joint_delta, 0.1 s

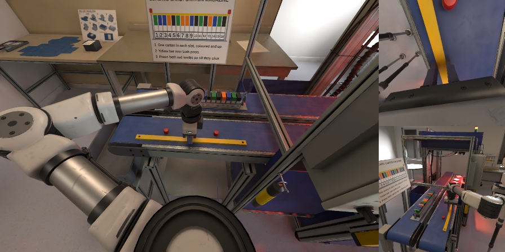R joints -71 105 88 129 77 83 -149, 603 33 916, -1 1 -100, 100 1 -1, 21. Torso joints 605. Base. Camera 247 6 1394, 66 5 -75, 8 -100 0

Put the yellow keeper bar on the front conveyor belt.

R501498505501505497499515 B500500500
